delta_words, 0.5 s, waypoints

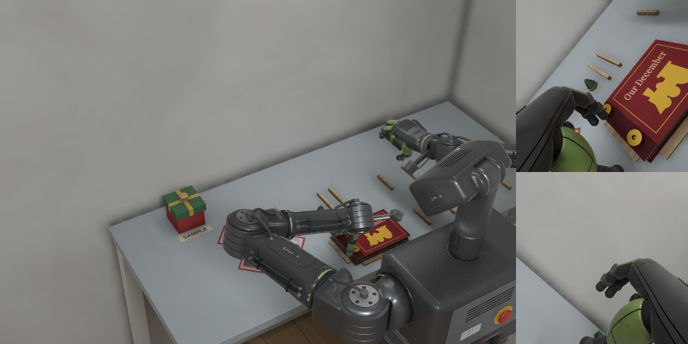R 364 1264 1616, -22 82 53, -52 -55 65, 60, tips 15 10 125, 24 84 125, 6 84 126, -10 40 66, -21 40 59. L 221 1383 1367, -2 100 4, 17 5 -98, 60, tips 15 -10 124, 24 -84 126, 6 -84 125, -10 -40 66, -21 -39 59. Base. Camera 2250, 0 64 77, 100 0 0

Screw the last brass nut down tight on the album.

R left 1 up 1 tipaway 0 open 1t500500500i500500500m500500500r500500500l500500500 L left 113 up 29 near 13 tipaway 9 ccw 5 tipleft 6 open 1t500501500i500500500m500500500r500500500l500500500 B500500500
